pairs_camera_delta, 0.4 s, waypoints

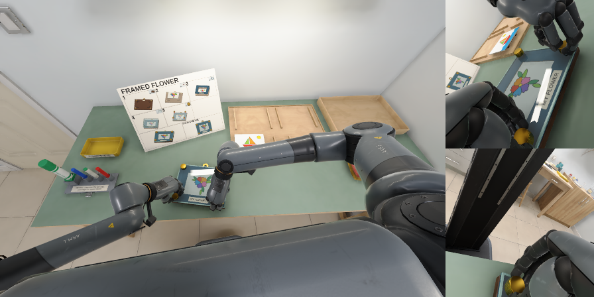R -9 207 661, -1 54 84, -43 76 -49, 15, tips 15 30 123, 25 62 125, 6 60 123, -13 40 64. L -191 189 673, 0 55 83, -66 62 -41, 15, tips 18 -29 123, 25 -63 124, 6 -60 124, -13 -40 65. Base. Head -9 57. Camera 1469, 0 -54 -84

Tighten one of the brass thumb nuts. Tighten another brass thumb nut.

R: position x=+1 y=+1 z=-2 rotation rx=-0.1 ry=+18.5 rz=+29.2 grip=-15 thumb thumb_x=+6 thumb_y=+33 thumb_z=-13 index index_x=-1 index_y=-17 index_z=-6 middle middle_x=+0 middle_y=-14 middle_z=-6 ring ring_x=+0 ring_y=+0 ring_z=-5 | L: position x=-2 y=-5 z=-1 rotation rx=+0.1 ry=+18.0 rz=+27.2 grip=-15 thumb thumb_x=+3 thumb_y=-31 thumb_z=-14 index index_x=-1 index_y=+15 index_z=-5 middle middle_x=+0 middle_y=+13 middle_z=-6 ring ring_x=+0 ring_y=+0 ring_z=-4 | base forward=+0 left=+0 turn_left=+0.0
